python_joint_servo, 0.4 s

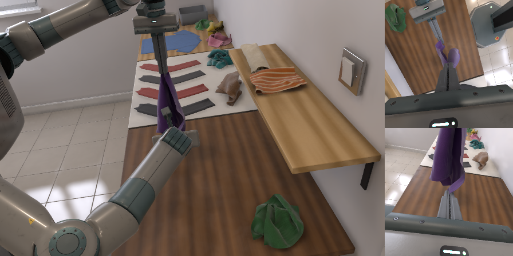R joints 63 35 -73 98 -75 46 -46, 609 30 925, 1 84 -54, 100 -1 0, 2. L joints 101 31 -79 97 -76 101 -33, 597 123 1134, -2 -9 -100, -98 20 0, 2. Torso joints 708. Base. Camera 643 -810 1528, 2 83 -56, 99 -10 -11
right.servo_j([1.092, 0.610, -1.279, 1.703, -1.312, 0.801, -0.798])
right.gripper.move(0.002)
left.servo_j([1.760, 0.545, -1.383, 1.692, -1.323, 1.755, -0.576])
left.gripper.move(0.002)
torso.move(0.708)
base.move(0.000, 0.000, 0.000)

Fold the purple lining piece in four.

right.servo_j([1.211, 0.655, -1.331, 1.776, -1.382, 0.896, -0.641])
right.gripper.move(0.000)
left.servo_j([1.750, 0.560, -1.398, 1.702, -1.313, 1.757, -0.887])
left.gripper.move(0.005)
